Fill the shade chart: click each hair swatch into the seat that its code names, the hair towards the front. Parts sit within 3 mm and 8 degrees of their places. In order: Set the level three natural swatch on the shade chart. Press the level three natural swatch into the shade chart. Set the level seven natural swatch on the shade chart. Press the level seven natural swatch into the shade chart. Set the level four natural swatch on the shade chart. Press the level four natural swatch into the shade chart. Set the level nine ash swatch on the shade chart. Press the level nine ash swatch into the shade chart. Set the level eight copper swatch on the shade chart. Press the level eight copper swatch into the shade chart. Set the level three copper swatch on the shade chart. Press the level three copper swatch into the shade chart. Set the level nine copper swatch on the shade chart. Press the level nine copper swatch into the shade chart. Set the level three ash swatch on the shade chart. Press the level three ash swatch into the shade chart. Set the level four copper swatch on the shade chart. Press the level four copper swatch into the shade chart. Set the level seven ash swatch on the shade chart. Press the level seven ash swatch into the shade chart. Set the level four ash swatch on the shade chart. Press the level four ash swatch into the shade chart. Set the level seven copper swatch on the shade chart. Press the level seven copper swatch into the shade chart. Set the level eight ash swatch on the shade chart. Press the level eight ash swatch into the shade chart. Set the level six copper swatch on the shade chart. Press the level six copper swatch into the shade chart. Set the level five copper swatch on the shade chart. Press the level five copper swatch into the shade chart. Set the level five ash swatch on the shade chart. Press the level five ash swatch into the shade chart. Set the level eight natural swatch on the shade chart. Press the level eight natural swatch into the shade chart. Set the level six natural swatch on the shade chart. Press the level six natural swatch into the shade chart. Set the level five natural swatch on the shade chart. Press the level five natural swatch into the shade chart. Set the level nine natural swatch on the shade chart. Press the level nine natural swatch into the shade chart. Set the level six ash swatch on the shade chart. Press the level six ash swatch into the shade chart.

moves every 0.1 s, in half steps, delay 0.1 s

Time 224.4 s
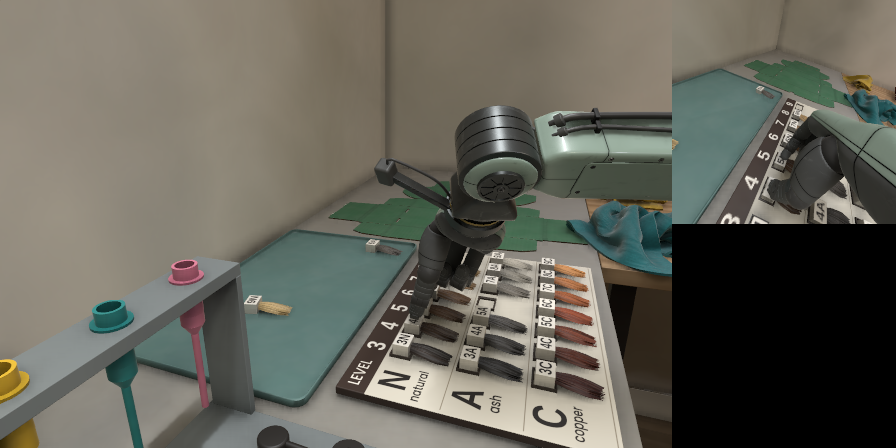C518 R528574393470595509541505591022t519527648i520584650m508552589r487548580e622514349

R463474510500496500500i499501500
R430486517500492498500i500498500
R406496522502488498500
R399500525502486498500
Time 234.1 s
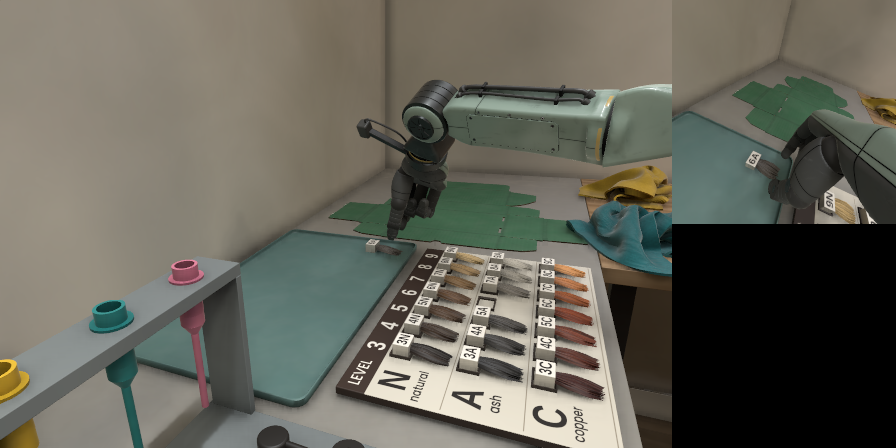C518 R526571458472596509541504591023t519527648i520586650m508553589r487548580e600510366

R466526523506500499500m500500501
R484522512
R494508501
hold
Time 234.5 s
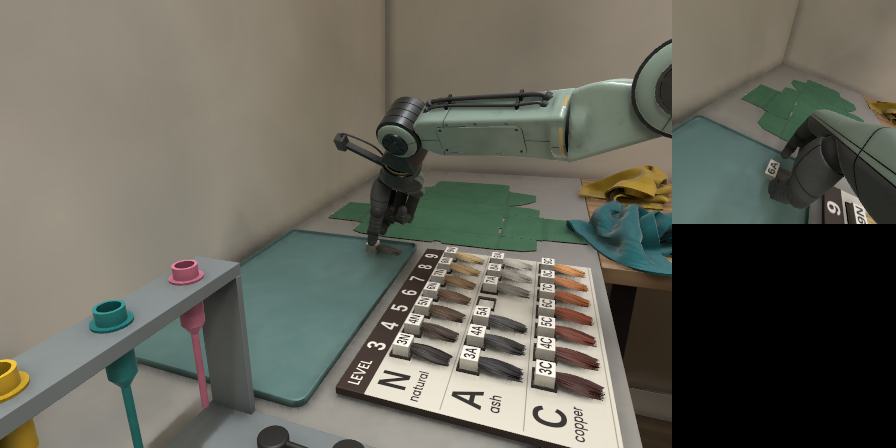C518 R519576463473596512541500591023t519527648i520586650m508552590r487548580e591507372

hold
R502500500
hold
R497504505
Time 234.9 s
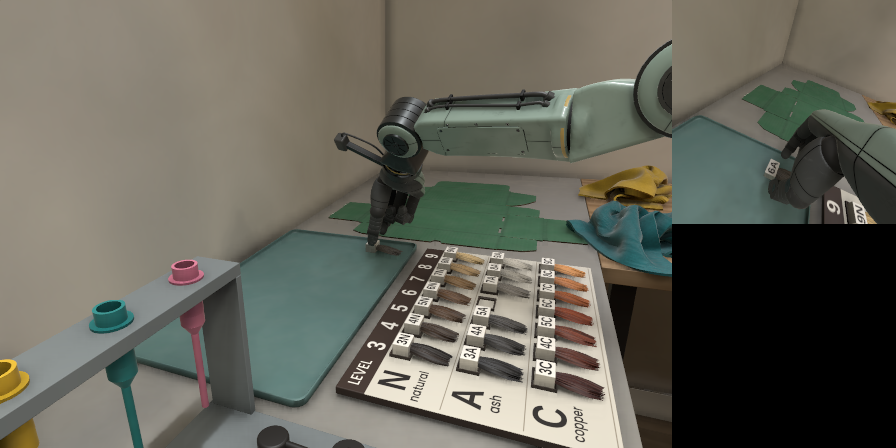C518 R519575462473596512541500591023t519527648i520586650m508552590r487548580e592507372

R490510512502500500500
R489514515
R492522510
R497524505t500502500i500498500
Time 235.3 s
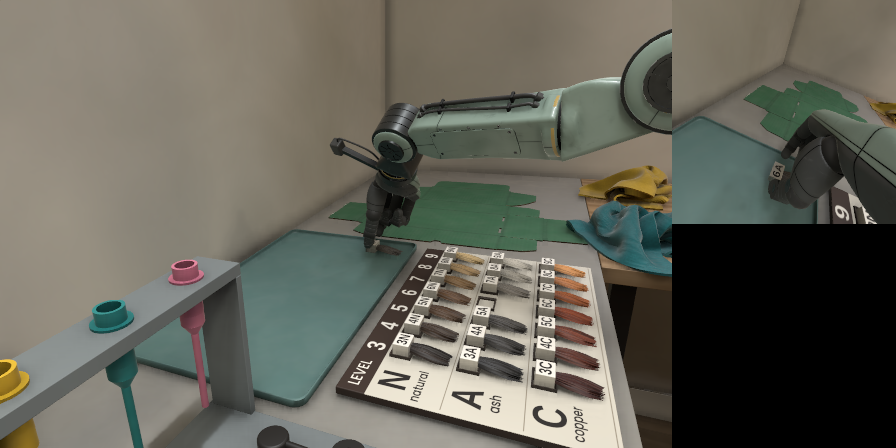C518 R517578465473595513541500591023t519527648i520586650m508552590r487548580e589506374

R498514502t500505500i500495500
Rt500509500i501491500
R502500500t500511500i501489500
Rt500501500i500498500
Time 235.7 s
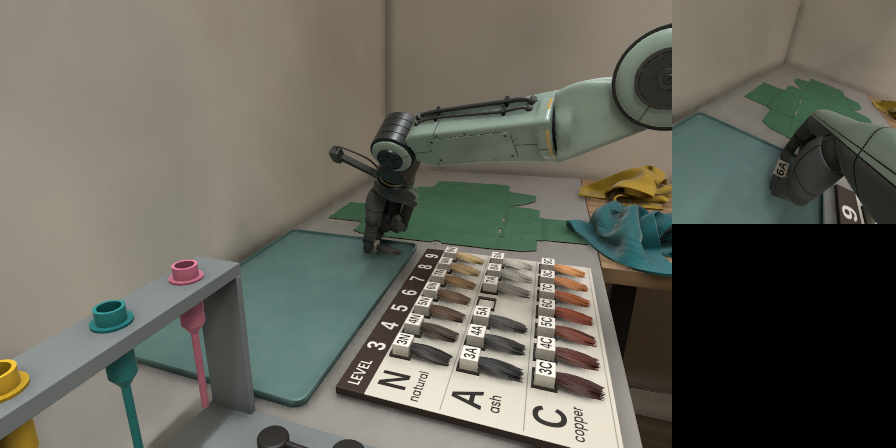C518 R517580465473595513541500591014t519533648i520580650m508553590r487548580e588505376

Rt501505499i501495499m500500498r500500498
Rt501511496i502489496m500499496r500500496
R500494498t501515496i502485496
R500476498t501514496i502486496m500500496r500500496
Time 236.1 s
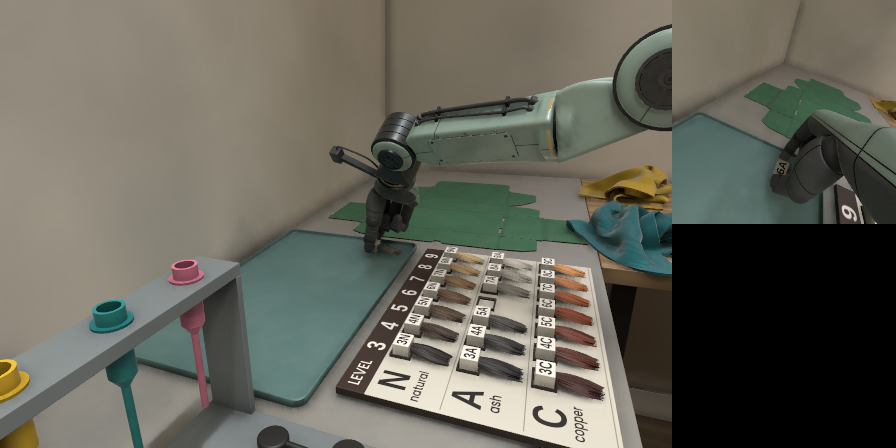C518 R517580465473595513541500591011t520535648i521577650m508552587r487548577e588505375

R503458493t502515496i502485496m500500496r500500497
R512444481m500500496r500500497
R524446460m500500496r500501497
R538466437m500500496r500501497
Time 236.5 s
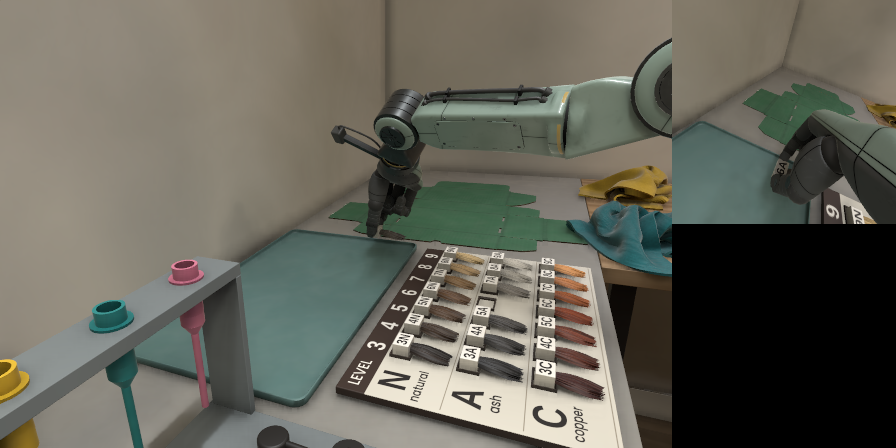C518 R519571462473595513541499591010t519535648i521577650m508552583r487548573e591507372

R549486420
R551496412m500500496r500501497
R551500414
R551502414
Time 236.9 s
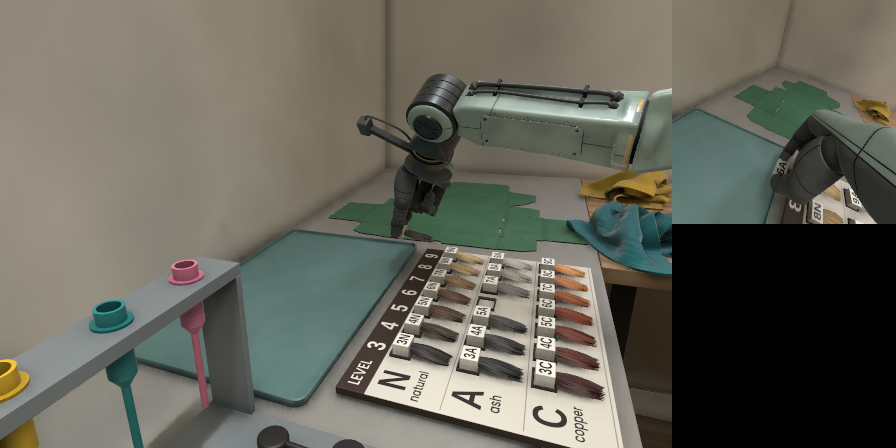C518 R529567444473595513541499591010t519535648i521577650m508552578r487550570e605512360

R551502414m500502498r500501498
R553504413
R553506411
R553506411498498500500
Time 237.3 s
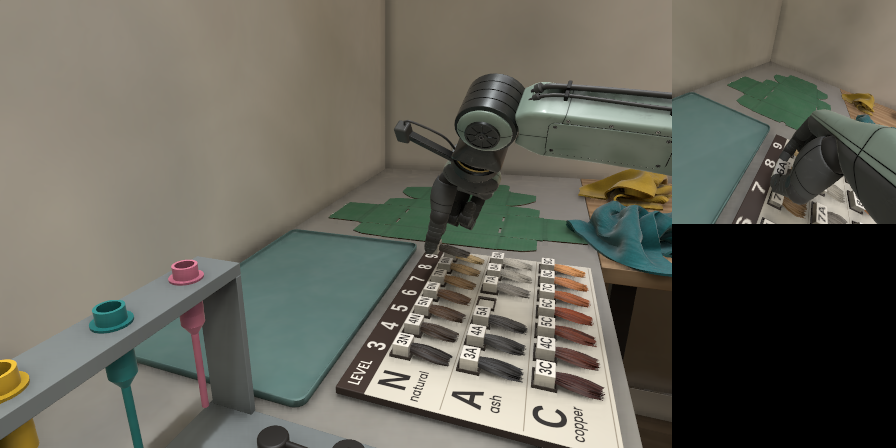C518 R541567426473595513541499591011t519535648i521577650m508554575r487551567e621513349

R550508416
R547512423
R539518435
R527526453
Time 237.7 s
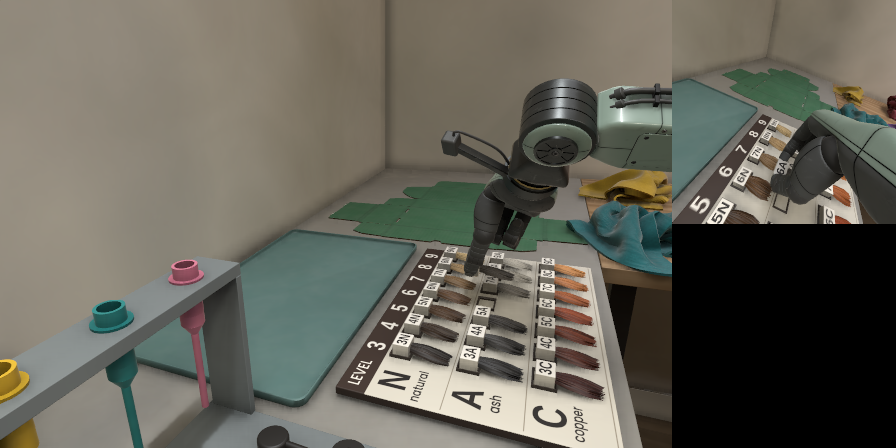C518 R551569408473595513541499591011t519535648i521577650m508554575r487551567e638512343

R515526472
R506514489
R502504498
hold
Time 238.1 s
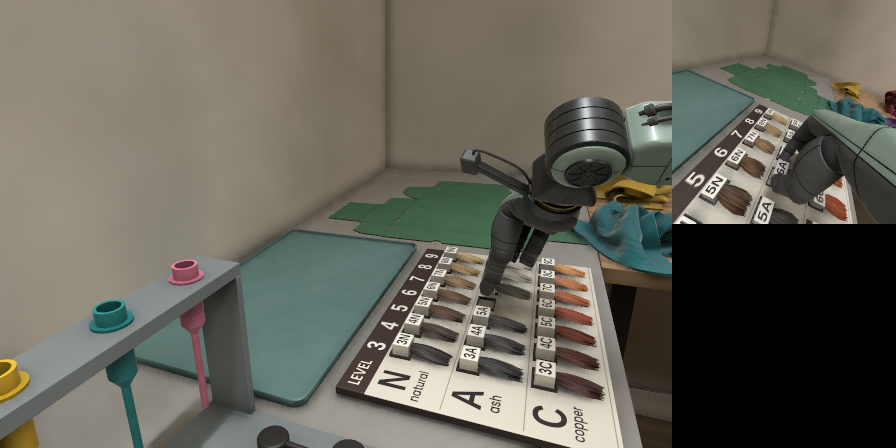C518 R554573403473595512540500591011t519535648i521577650m508554575r487551567e644510343

hold
R498512498
R496522499
R498522498
R498518498
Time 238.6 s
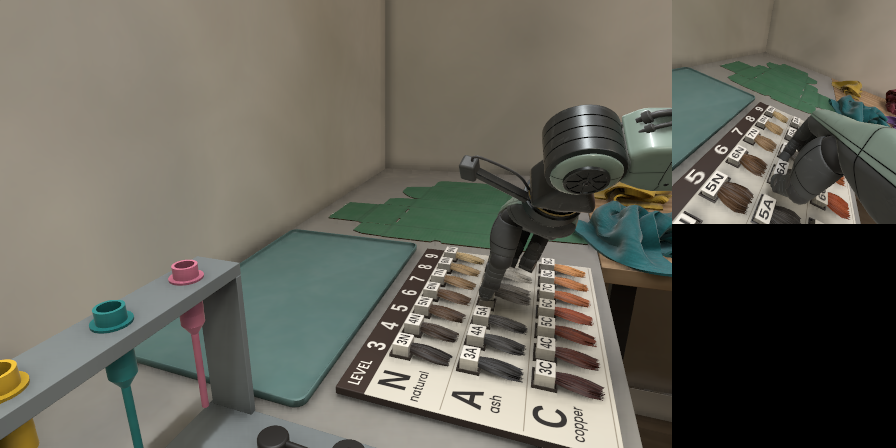C518 R554575402473595512540500591011t519535648i521577650m508554575r487551567e643511343

R500518500502502500500
R500516500t502512497i502489497r500501500
R500506500t500504499i500496499r500501500
R500500500t500499500i500501500r500499500
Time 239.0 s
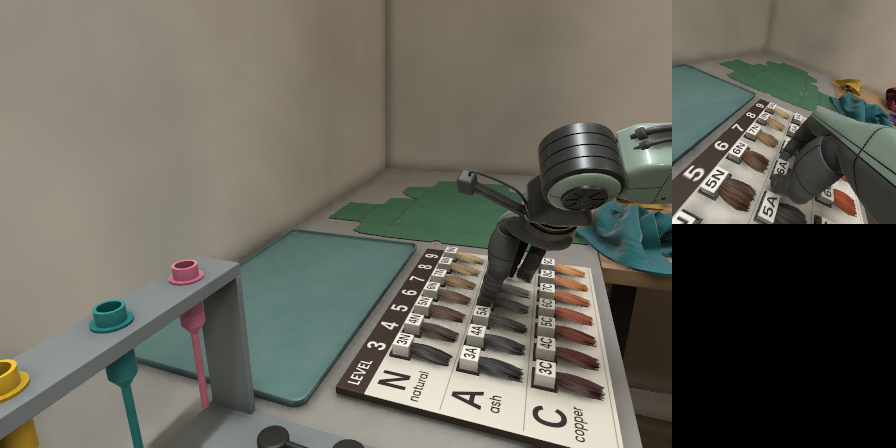C518 R553578402473595513541499591011t520536648i521577650m508554575r487551567e642511344

R500500500r500499500
R500500500t500499500i500501500
Rt500499500
Rt500497500i500502500
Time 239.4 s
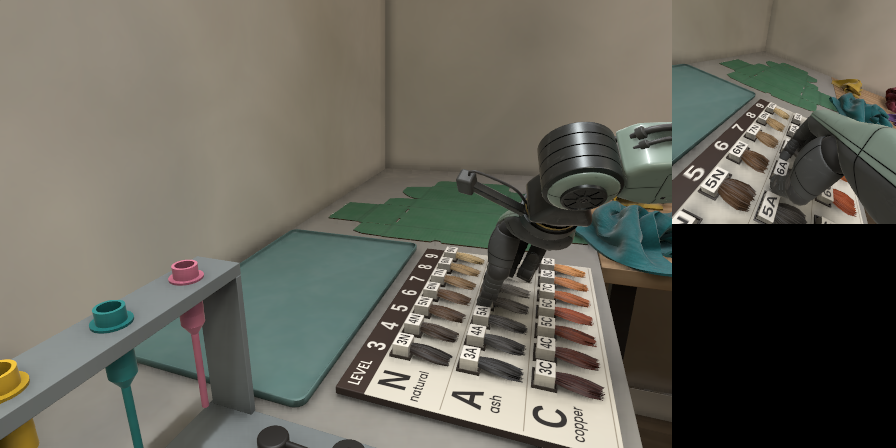C518 R553578402473595513541499591014t520534648i521579650m508554575r487551567e642511344

Rt500497500i500503500
hold
Rm500499506r500499505
R500496500m500499507r500499506
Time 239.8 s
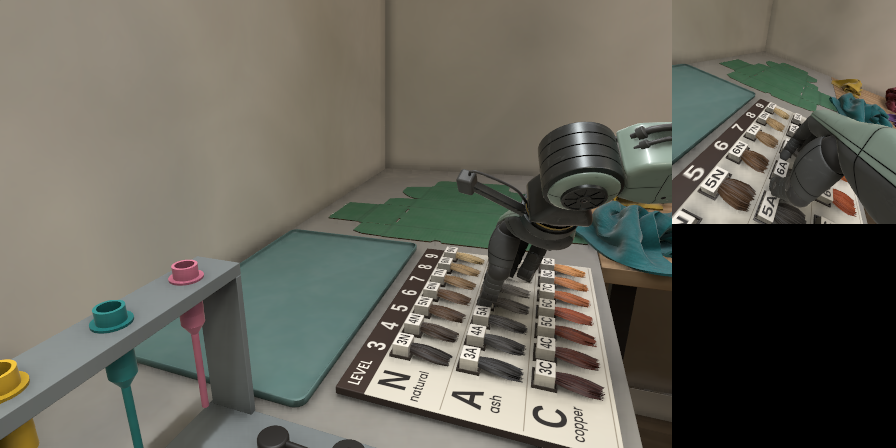C518 R553578402473595513541499591018t519531648i521582650m508554575r487551567e642511344

R500480500r500499506
R501468496498500500500m500499510r500499509
R498474480489500504500t500499501i499500500m500500504r500499507
R495490464481498508500
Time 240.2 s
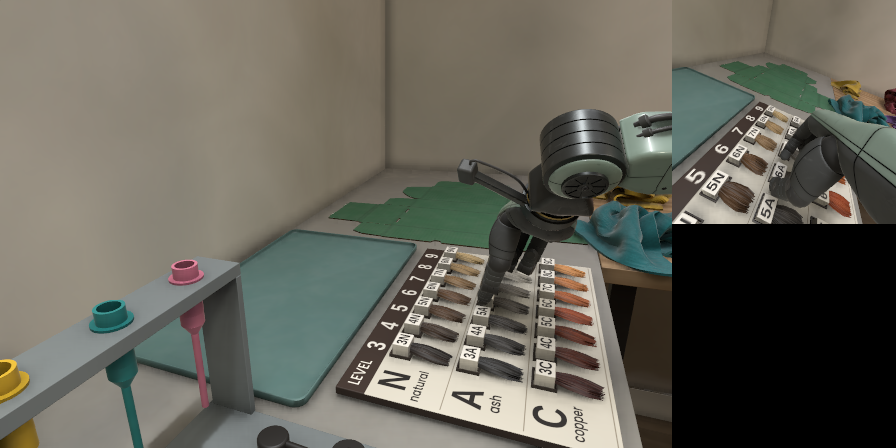C518 R554574402473595513541500591018t519531648i521582650m508553584r487549575e643511344

R498510472485498505500m500500503
R499526486m500500503
R498538490
R498552488498500500500
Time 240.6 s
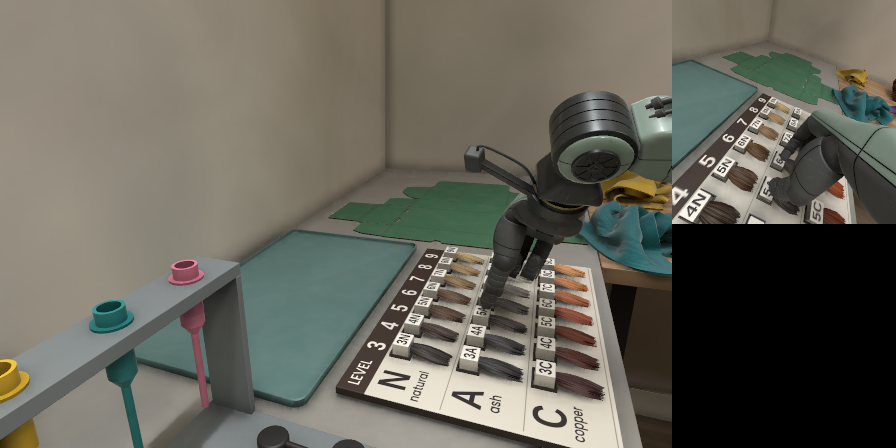C518 R553574396469595504541509591018t519530649i520581649m508552589r487549580e645510343

R498554488
R498552488i499501502
hold
hold
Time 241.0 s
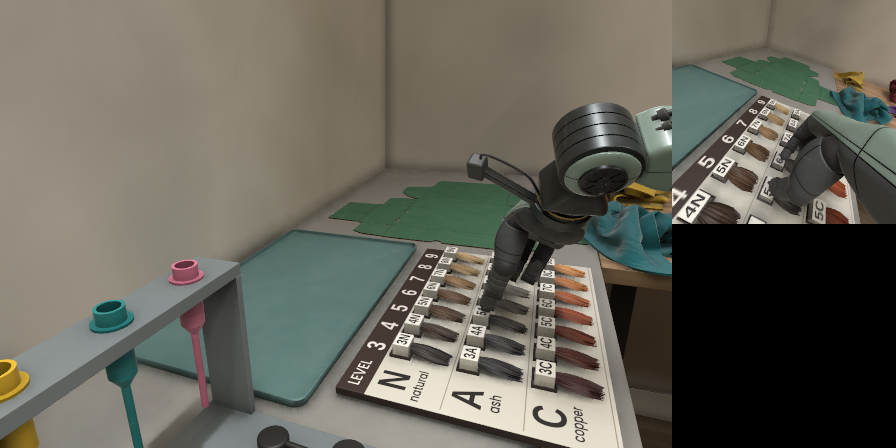C518 R553575396468595509541505591019t519530649i521582648m508553589r487549580e644510344

R499506496t500501500i499503502
R500458502t500496500i498505502
R498418509t500493499i498508500
R501396504t500492500
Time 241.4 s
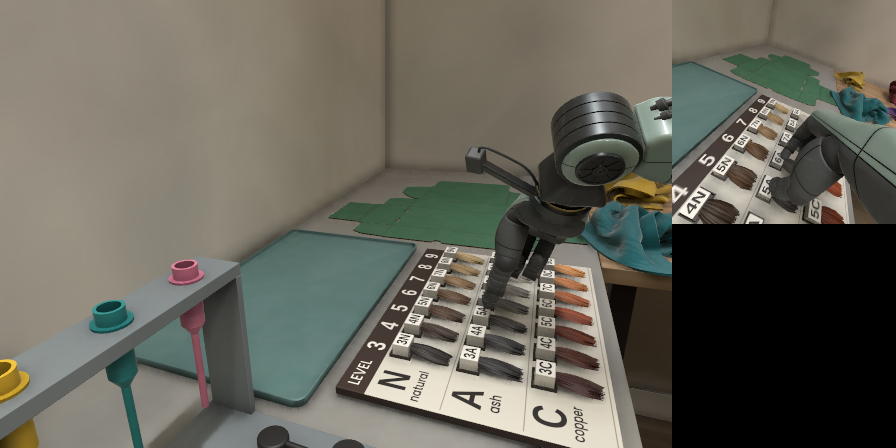C518 R553572396470595505540508591020t519530649i520585650m508553589r487549580e645510344

R504402501i500504500
R502412502
R498430502
R498450500
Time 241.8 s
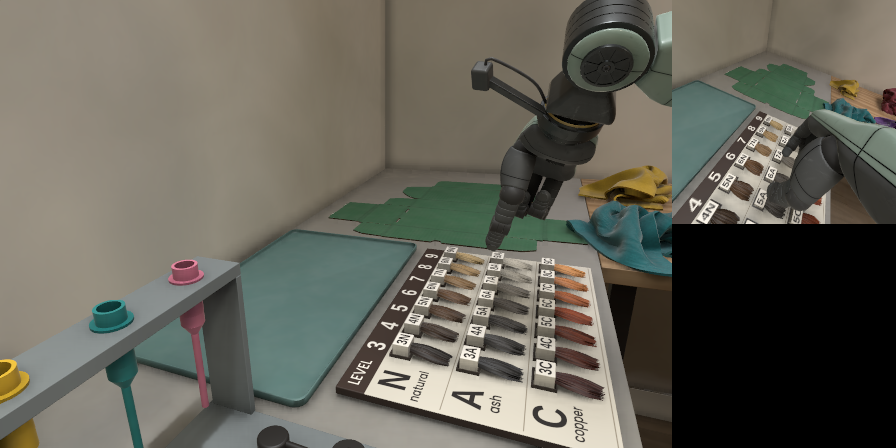C518 R553550396468595503540510591031t519522649i519591650m508553589r487549580e644510343

R500474500
hold
R500500500
hold
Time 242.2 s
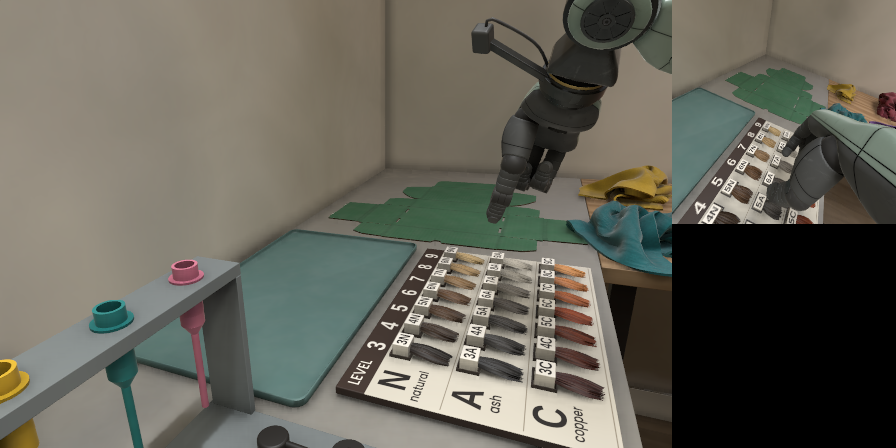C518 R553543396469595503540510591031t519522649i519591650m508553589r487549580e642511344

hold
hold
hold
hold
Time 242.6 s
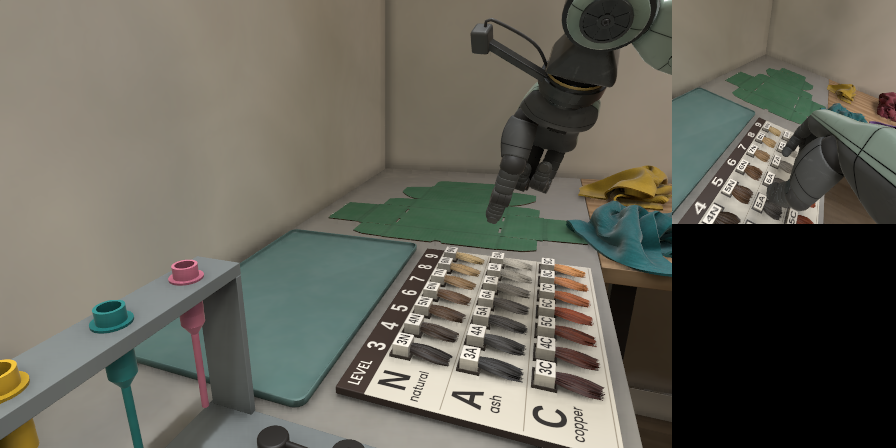C518 R553544397469595503540510591031t519522649i519591650m508553589r487549580e642511344

hold
hold
hold
hold
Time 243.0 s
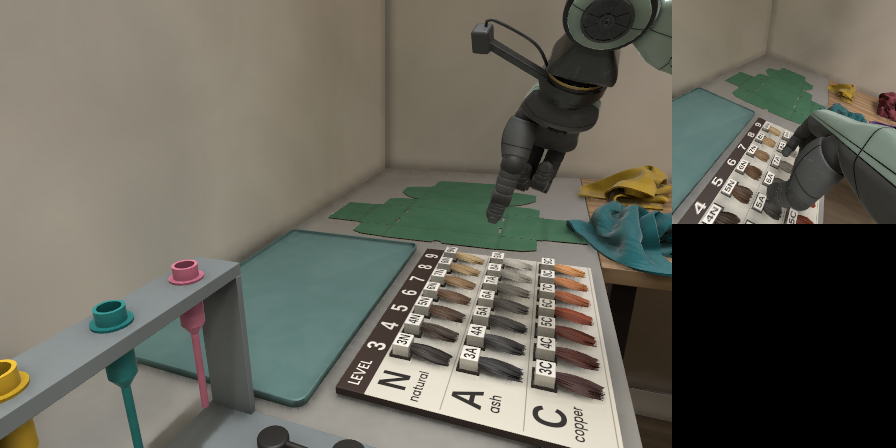C518 R553544397469595503540510591031t519522649i519591650m508553589r487549580e642511344

hold
hold
hold
hold
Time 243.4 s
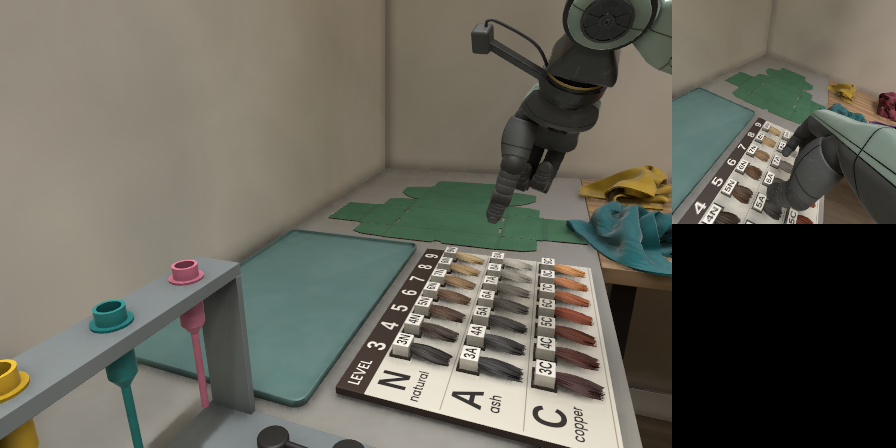C518 R553544397469595503540510591031t519522649i519591650m508553589r487549580e642511344

hold
hold
hold
hold
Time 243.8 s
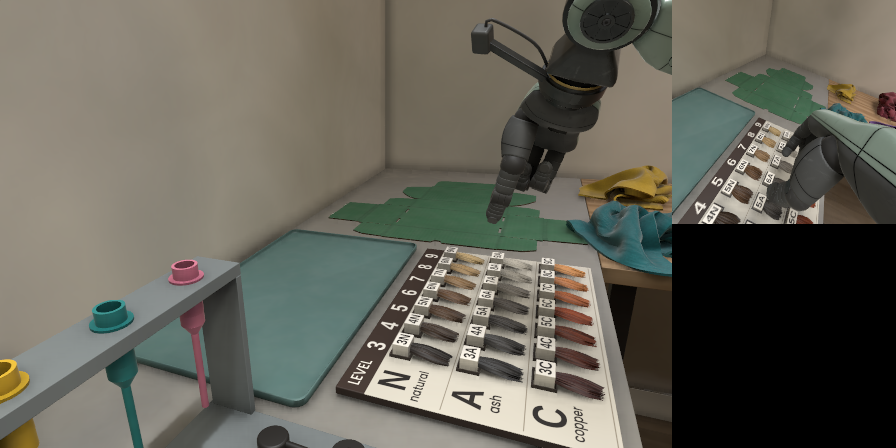C518 R553544397469595503540510591031t519522649i519591650m508553589r487549580e642511344

done
